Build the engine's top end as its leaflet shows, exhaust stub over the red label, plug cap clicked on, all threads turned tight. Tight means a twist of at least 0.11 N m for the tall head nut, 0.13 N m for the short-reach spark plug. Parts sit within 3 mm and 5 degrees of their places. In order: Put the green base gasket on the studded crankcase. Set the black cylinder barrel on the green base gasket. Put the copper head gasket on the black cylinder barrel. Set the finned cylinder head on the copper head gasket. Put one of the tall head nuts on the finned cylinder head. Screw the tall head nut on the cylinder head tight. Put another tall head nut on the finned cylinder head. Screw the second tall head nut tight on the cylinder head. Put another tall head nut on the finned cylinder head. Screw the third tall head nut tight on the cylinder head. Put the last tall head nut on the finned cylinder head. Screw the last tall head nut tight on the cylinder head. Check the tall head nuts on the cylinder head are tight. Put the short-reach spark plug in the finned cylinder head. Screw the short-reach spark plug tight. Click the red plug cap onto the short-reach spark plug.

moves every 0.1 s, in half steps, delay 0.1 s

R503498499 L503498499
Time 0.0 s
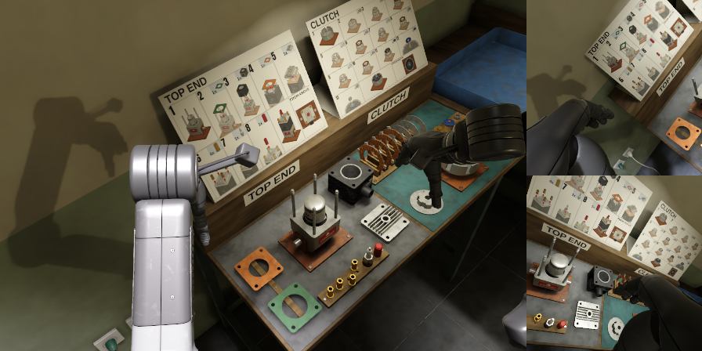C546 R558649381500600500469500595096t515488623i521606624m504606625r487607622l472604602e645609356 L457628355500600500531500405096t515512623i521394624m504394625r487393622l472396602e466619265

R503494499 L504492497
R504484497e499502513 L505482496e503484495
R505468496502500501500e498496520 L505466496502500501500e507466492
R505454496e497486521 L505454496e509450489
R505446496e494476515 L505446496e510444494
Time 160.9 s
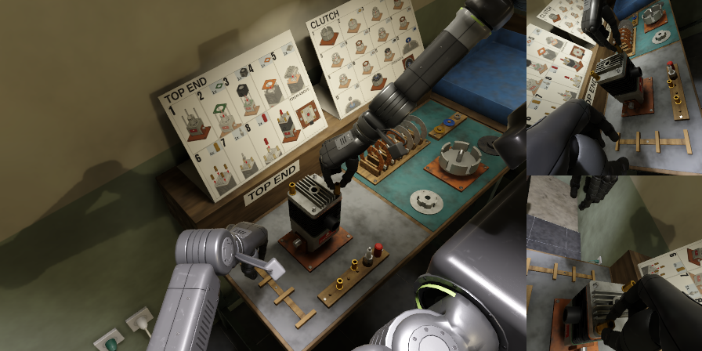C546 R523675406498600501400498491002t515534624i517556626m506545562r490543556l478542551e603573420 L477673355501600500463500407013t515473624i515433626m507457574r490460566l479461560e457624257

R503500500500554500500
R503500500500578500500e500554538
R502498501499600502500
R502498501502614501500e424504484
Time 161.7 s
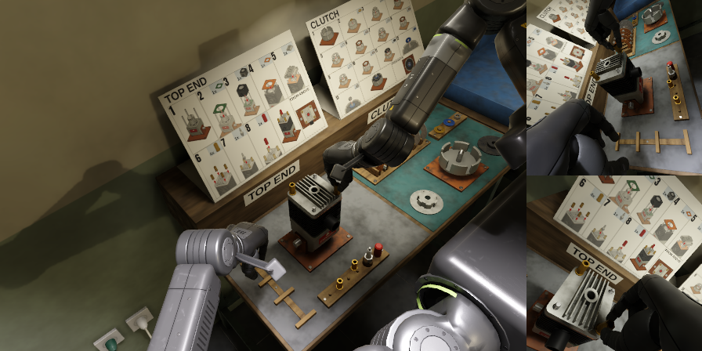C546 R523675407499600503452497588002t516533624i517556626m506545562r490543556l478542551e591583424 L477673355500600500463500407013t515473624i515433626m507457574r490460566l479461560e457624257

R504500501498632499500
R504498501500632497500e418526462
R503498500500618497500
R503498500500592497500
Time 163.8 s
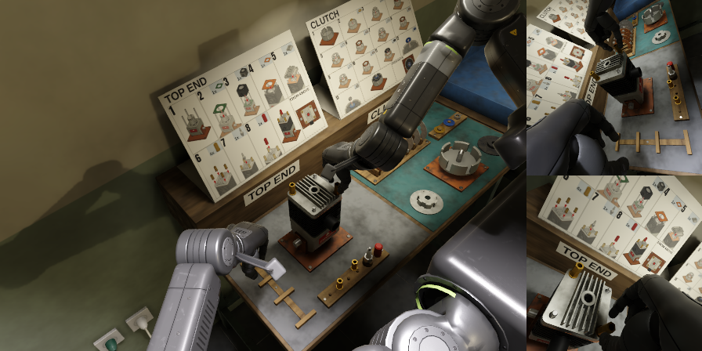C546 R522675407499600503444497583011t515528625i516564625m506543570r490541562l479540556e591589429 L477673355501600500462500407013t515473624i515433626m507457574r490460566l479461560e457624257

R498498499504384501500m500500502r500500502e593508524
R500498500503400500500m500500502r500500502
R500500500501412498500t500502499m500500502l501500501e530470488
R499498502500430500500m500500502r500499501
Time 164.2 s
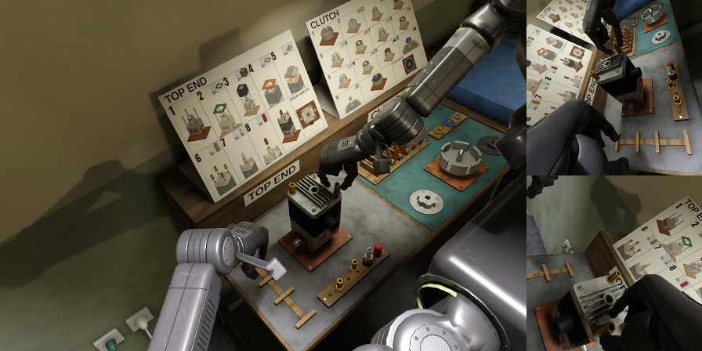C546 R522675406496600504402496521011t515528625i515565625m506543572r490541565l478540558e609590434 L477673355500600500462500407013t515473624i515433626m507457574r490460566l479461560e457624257

R499496502499448502500t500501500
R499496502499458502500e498488493
R499496502502462501500
R499498502502460501500e530578546
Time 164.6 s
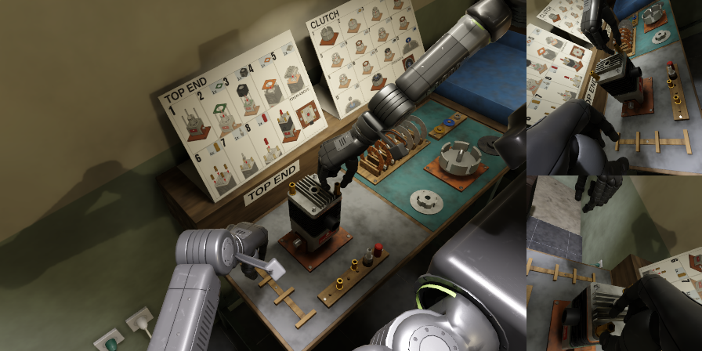C546 R522675406496600502402496482011t516528625i515565625m507543574r490540566l479540559e609584430 L477673355501600500463500407013t515473624i515433626m507457574r490460566l479461560e457624257

R502498501500460500500e532600550
R502500501500452500500t498504499e527618549
R501500498501434498500t499505499e510638543
R501500498503418500500t499504499e487646533
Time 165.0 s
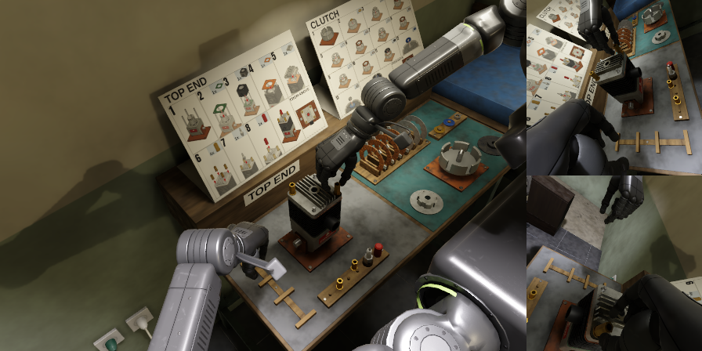C546 R521675406495600501410496457012t515528625i515565625m507543574r490540566l479540559e614600438 L477673355500600500462500407013t515473624i515433626m507457574r490460566l479461560e457624257

R503498500502400497500t500504499e458628518
R504498498504384498500
R505500497504372498500
R504500495503366500500e383520474
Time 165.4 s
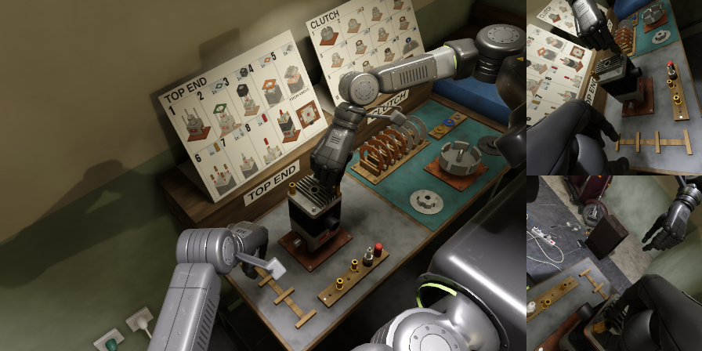C546 R522675406496600500450498413008t514531624i515565625m507543574r490540566l479540559e608623443 L477673355500600500463500407013t515473624i515433626m507457574r490460566l479461560e457624257

R505498497502366497500t501499500e378500465
R504496498504368498500t501498501e384482457
R506498499505366497500
R507498501507366498500e399460447
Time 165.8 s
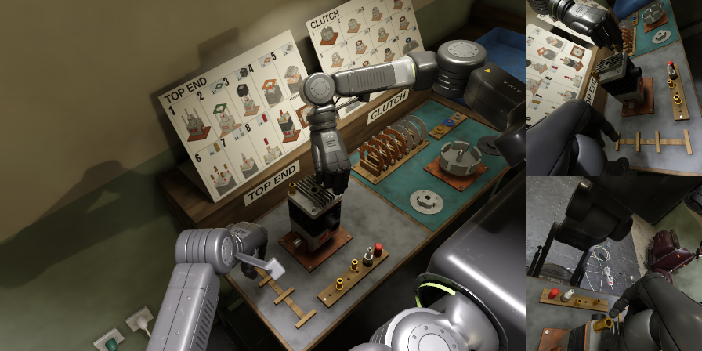C546 R522675406497600498533499406008t515531624i515565625m507543574r490540566l479540559e587625437 L477673355501600500462500407013t515473624i515433626m507457574r490460566l479461560e457624257

R507498501507368498500t500499500e418436446
R505496504507368498500e432418444
R505498504505394497500e455442457
R503498502504440498500
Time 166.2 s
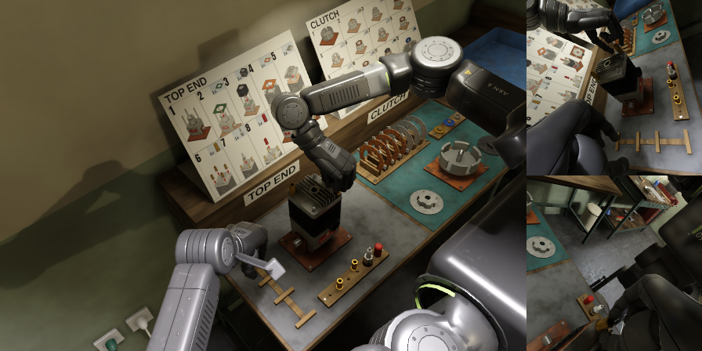C546 R523675406499600499593501464010t515529625i515565625m507543574r490540566l479540559e572616428 L477673355501600500462500407013t515473624i515433626m507457574r490460566l479461560e457624257

R504498501
R504498501500496500500
hold
hold
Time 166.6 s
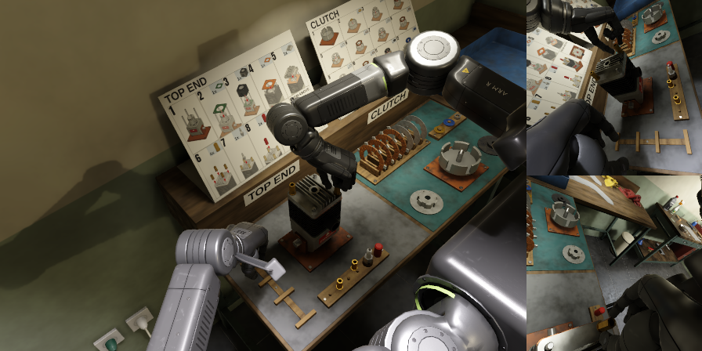C546 R523675406500600500600500490010t515529625i515565625m507543574r490540566l479540559e569612425 L477673355501600500462500407013t515473624i515433626m507457574r490460566l479461560e457624257

hold
hold
hold
R504498498
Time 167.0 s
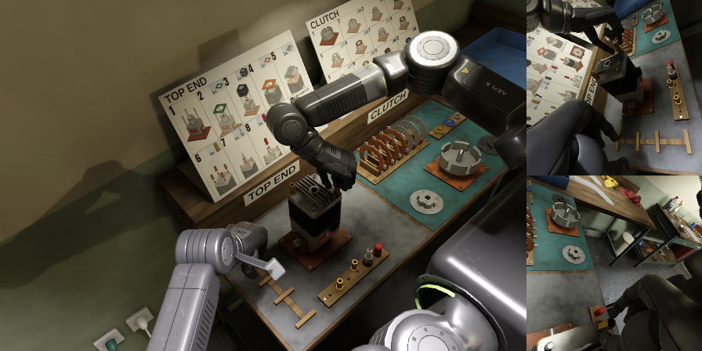C546 R523675406500600500600500490010t515529625i515565625m507543574r490540566l479540559e569612425 L477673355501600500463500407013t515473624i515433626m507457574r490460566l479461560e457624257

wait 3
R503498500500502500500t500506500i500495500
R503498500500504500500
R503498500500506500500t500506500i501495500
R503498500500506500500t500505500i501494500
